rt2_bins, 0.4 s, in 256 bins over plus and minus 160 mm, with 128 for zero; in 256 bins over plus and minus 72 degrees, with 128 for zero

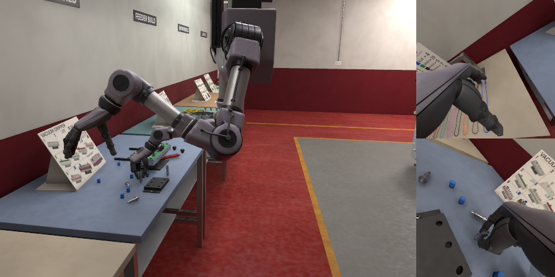R 434 -243 35, 0 -1 -100, 97 25 0, 3, tips 15 32 124, 21 56 126, 5 43 74, -11 40 66, -27 38 60. L 498 375 335, 0 0 -100, -100 0 0, 96, tips 15 12 123, 26 -105 124, 5 -106 125, -16 -106 122, -40 -102 103. Base. Camera 260 1352 615, -9 -97 -24, -100 9 1

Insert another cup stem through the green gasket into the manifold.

0 127 127 131 128 128 128 255 129 133 126 127 123 126 128 128 126 128 128 126 128 128 126 128 128 128 128 128 128 0 128 128 128 128 128 128 128 128 128 128 128 128 128 128 128 128 128 128
